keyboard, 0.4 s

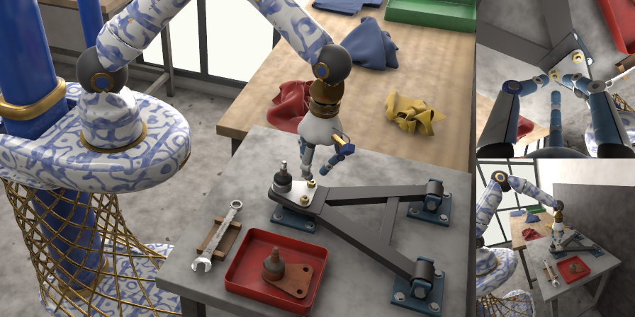R 166 694 833, -4 100 -1, -100 -4 4, 25, tips 0 -21 147, 18 10 147, -17 11 147. Base. Camera 801, 0 62 78, 100 0 0

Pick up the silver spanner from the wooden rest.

> a57 r41 s34 k4 e7 l9 z18 thumb 0 -8 0 index 8 5 0 middle -7 4 0
